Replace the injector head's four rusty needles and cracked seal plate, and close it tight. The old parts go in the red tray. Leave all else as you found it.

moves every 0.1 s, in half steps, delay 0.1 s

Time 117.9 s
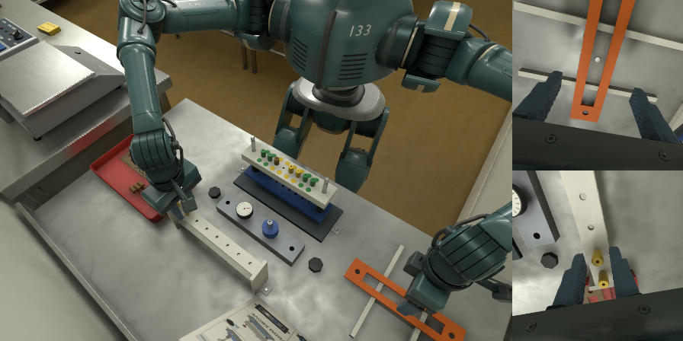C554 R452651334500600499436499423027e439576405 L569662289500600500436500423079e632589328

hold
hold
R500500500500500500473
hold
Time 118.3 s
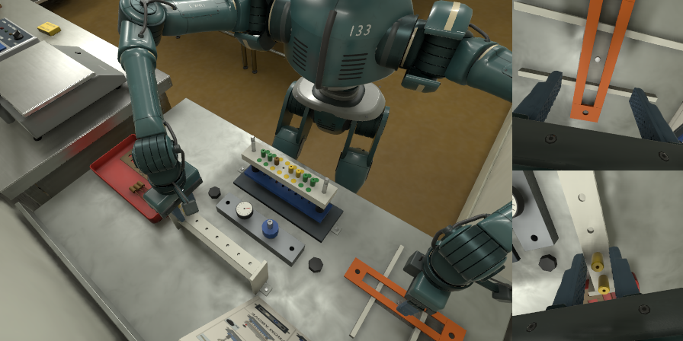C554 R452653334500600499436499423027e439577405 L569662289500600500436500423079e632589328

hold
hold
hold
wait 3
R500470500e505480503
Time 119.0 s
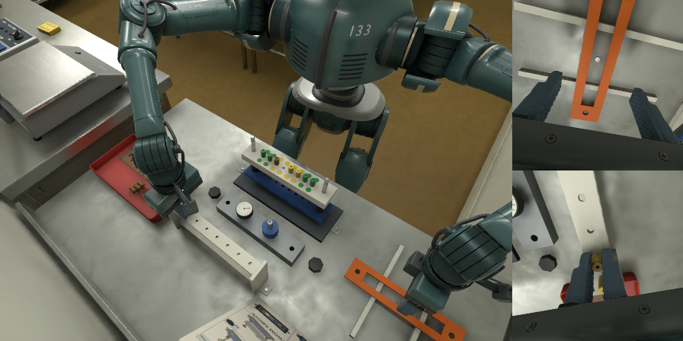C554 R451653334500600499436499423011e439577405 L569662289500600500436500423079e632589328

R500440500
R501418498
R498408499
R498404499
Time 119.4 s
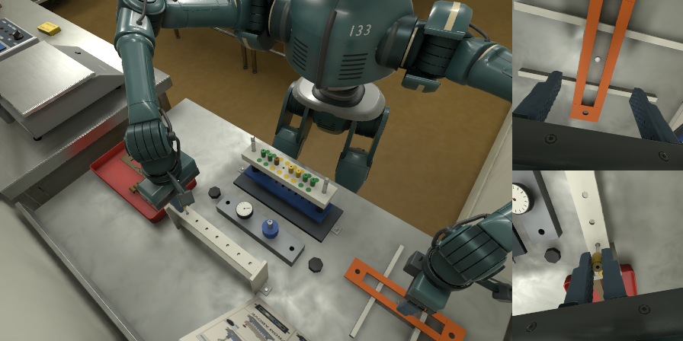C554 R452642334500600499436499423011e440572406 L569662289500600500436500423079e632589328

R504408502
R528428511
R557452526e514458516
R580472537e514460518
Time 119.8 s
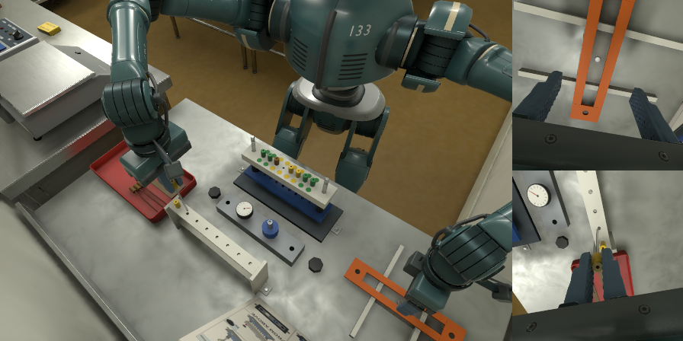C554 R454623335500600499436499423011e442564409 L569662289500600500436500423079e632589328

R592482540
R595486542
R596488545
R596486545
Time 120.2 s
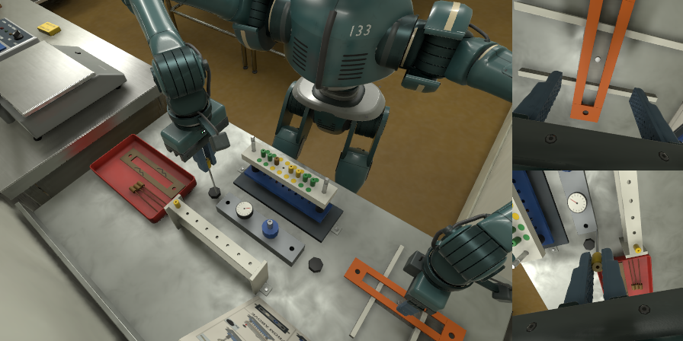C554 R473618343500600499436499423011e445556413 L569662289500600501436500423079e632589328

R595486542
R597486543e535466497
R595488542e539466497
R585494540
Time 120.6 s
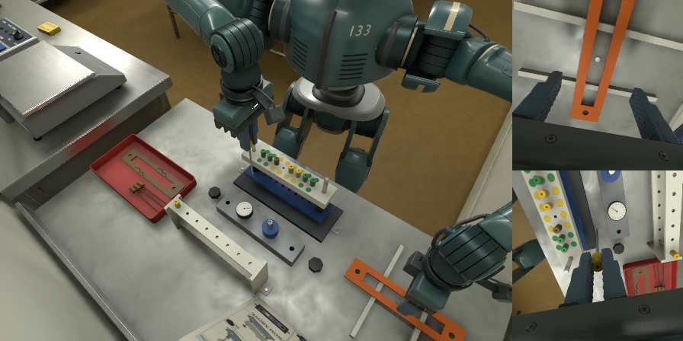C554 R494615353500600499436499423011e451550413 L569662289500600501436500423079e632589328

R573502533
R545516522
R522528511
R505522503
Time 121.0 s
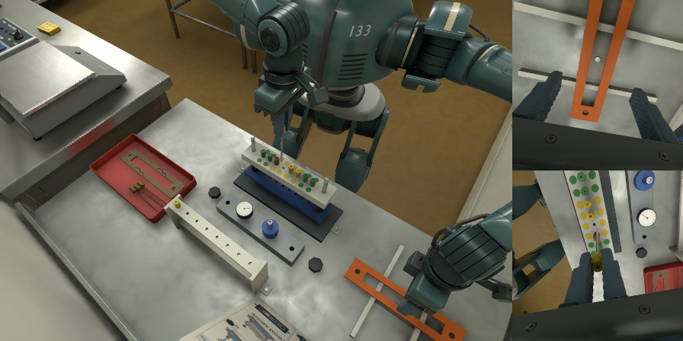C554 R509616360500600499436499423011e457546412 L569662289500600500436500423079e632589328

hold
hold
hold
R498506499502500501500
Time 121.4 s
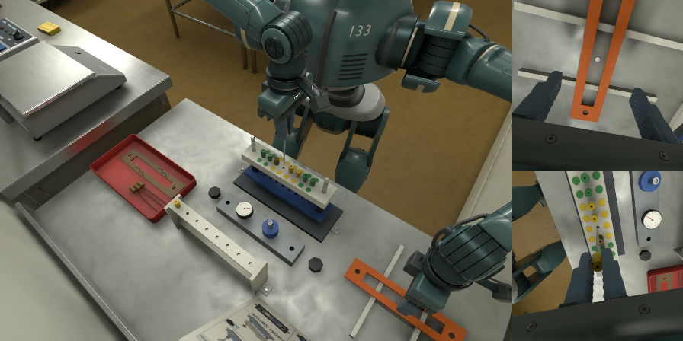C554 R510619360500600499436500423011e457547411 L569662289500600500436500423079e632589328

R499512497
R501516498501500503500
R500516500
R500518500
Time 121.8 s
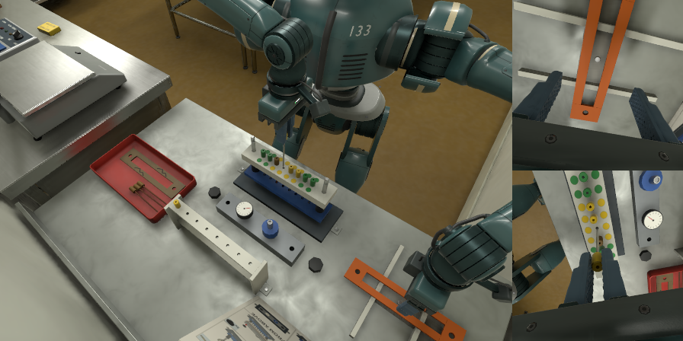C554 R510621360499600500436500423011e458547409 L569662289500600500436500423079e632589328

R500518500
hold
hold
hold
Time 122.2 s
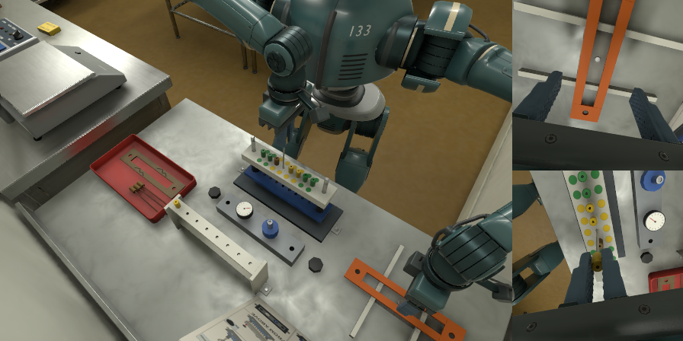C554 R510624360499600500436500423011e458548408 L569662289500600500436500423079e632589328

R500524500
R502550501e503510484
R502564501e505514480
R502566501e503520477
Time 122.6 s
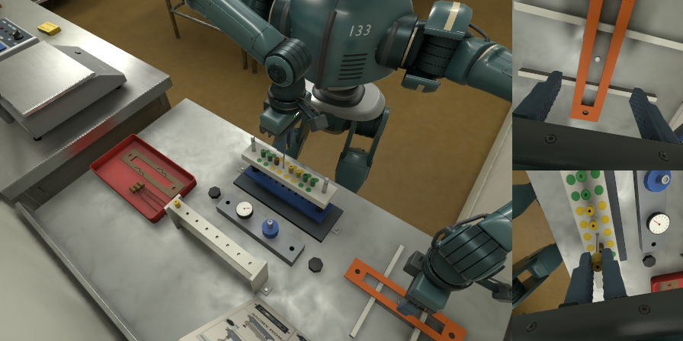C554 R510631360499600500436499423011e458549406 L569662289500600500436500423079e632589328

R501566503e503522475
R500562500e505520476
R500550500e505518480
R500532500e502512487
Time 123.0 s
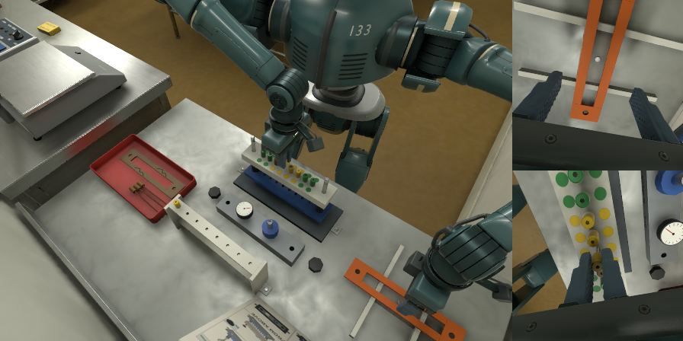C554 R510645360499600500436499423011e459554401 L569662289500600500436500423079e632589328

R502514501e500506496
R500504500501500498515e500502500
R500500500
hold
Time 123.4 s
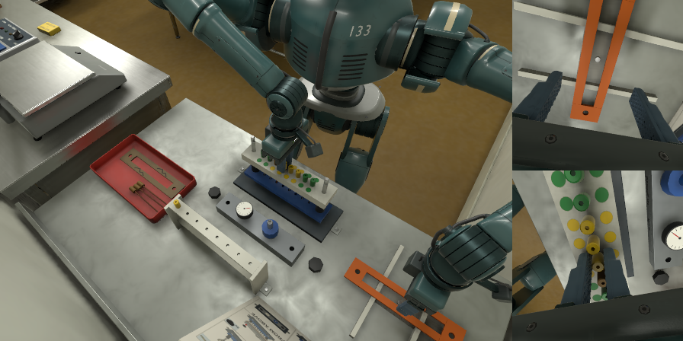C554 R510648360499600501436500423020e460556399 L569662289500600500436500423079e632589328

hold
hold
hold
hold
R497482501501500503500
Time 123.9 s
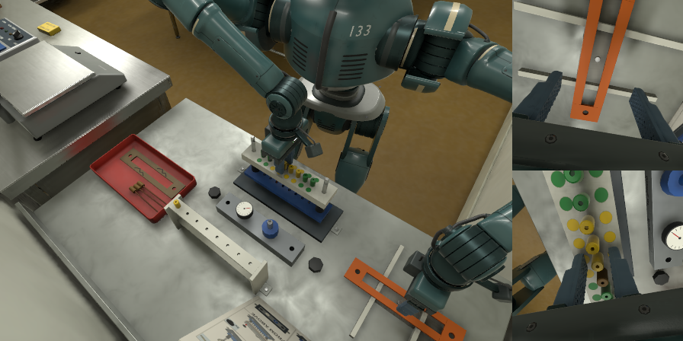C554 R510648360499600501436500423026e460556399 L569662289500600500436500423079e632589328

R496466503504500506500
R494468504510500512500
R492482507515500519500
R488490510520500523500
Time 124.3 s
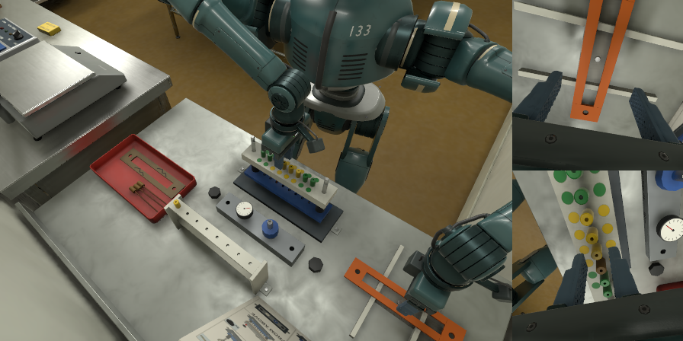C554 R509643361495600504436500423026e461553400 L569662289500600500436500423079e632589328

R488494510521498526500
R487498509519500525500
R487502509518500522500
R489508508515500519500
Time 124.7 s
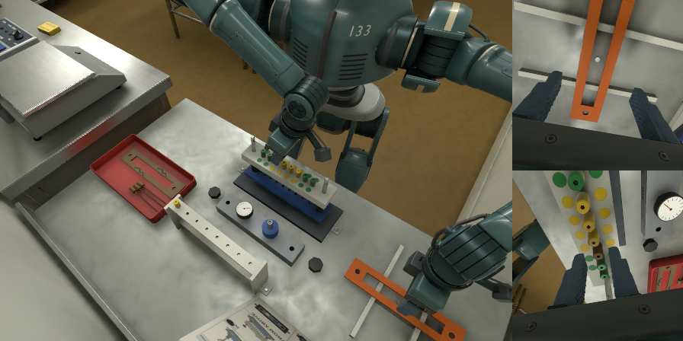C554 R507641363477596518436500423026e470553395 L569662289500600500436500423079e632589328

R495514506511500514500
R496524503505500507500
R497530501
R500522500
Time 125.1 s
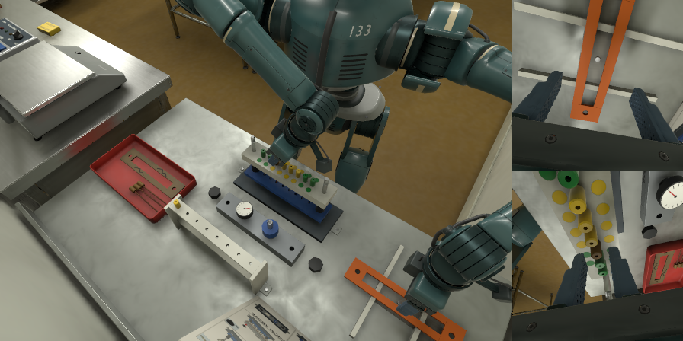C554 R505644364467591526436500423026e475556391 L570662289500600500436500423079e632589328

R500506500500500500500
R500500500
R500500500500500500474
hold
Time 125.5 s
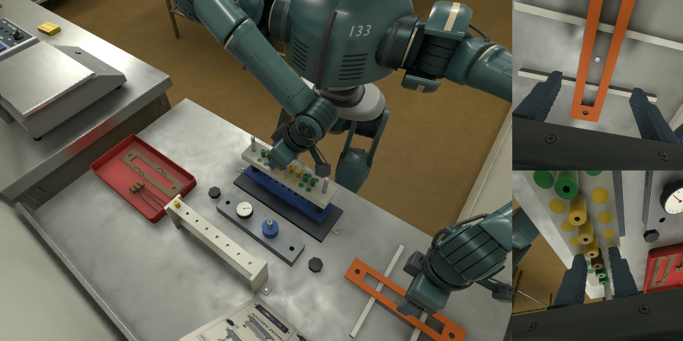C554 R505647364467591527436500423026e475557390 L569662289500600500436500423079e632589328

hold
hold
hold
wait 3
R500470500
